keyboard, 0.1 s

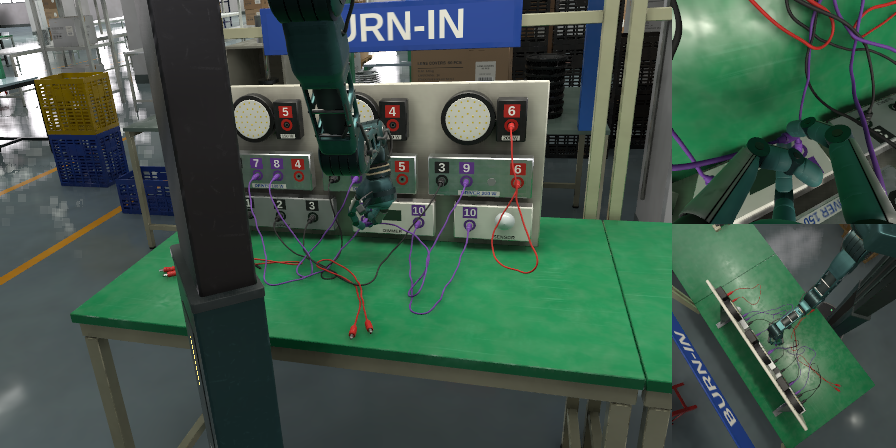R 40 589 1384, -23 91 34, -49 -41 77, 20, tips 0 30 106, 11 6 148, -11 7 149. Base. Camera 676, -3 39 92, 100 7 0

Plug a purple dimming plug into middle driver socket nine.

> d1 r8 s2 i2 e3 j1 x3
